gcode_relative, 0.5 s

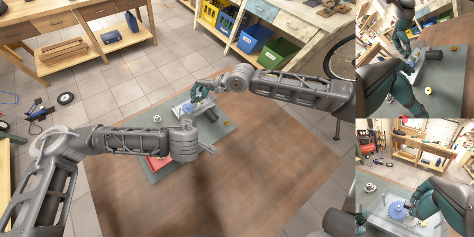R 554 -142 110, -15 30 -94, 91 42 -1, 10, tips 15 35 124, 23 60 125, 7 60 125, -10 43 56. L 394 -79 105, 0 0 -100, -96 29 0, 96, tips 15 12 123, 23 -106 124, 6 -106 125, -10 -41 66. Base. Head -8 64. Camera 222 -8 596, 44 -6 -90, -13 -99 0

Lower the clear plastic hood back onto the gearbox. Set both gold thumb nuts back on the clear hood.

T1 G91 G1 X0.0 Y0.0 Z0.0 A0.0 B0.0 C0.0 S28.9
T1 M100 (thumb) -0.4 -22.1 3.4
T1 M100 (index) 1.1 15.6 1.4
T1 M100 (middle) 1.2 17.3 2.6
T1 M100 (ring) 0.0 -1.0 3.1
T2 G91 G1 X0.0 Y0.0 Z0.0 A0.0 B0.0 C0.0 S65.1
T2 M100 (thumb) 0.1 -20.1 1.3
T2 M100 (index) 0.2 18.2 1.3
T2 M100 (middle) 0.2 17.5 0.3
